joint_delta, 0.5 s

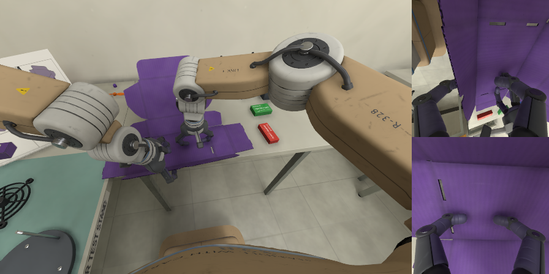R joints 101 -12 -112 62 -69 9 71, 462 -22 802, 16 2 -99, -8 100 0, 44, tips 0 -31 130, 0 30 130. L joints 111 14 -110 124 -58 -19 25, 368 59 847, 34 -28 -90, 94 17 30, 51, tips 0 32 130, 0 -36 133. Torso joints 410. Base. Head -9 50. Camera 104 -11 1274, 63 -10 -77, -15 -99 0

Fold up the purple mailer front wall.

R487497492493510495497501t500502503i500501504 L463539486198586799209490t500500500i500510496 B500500500 E501500
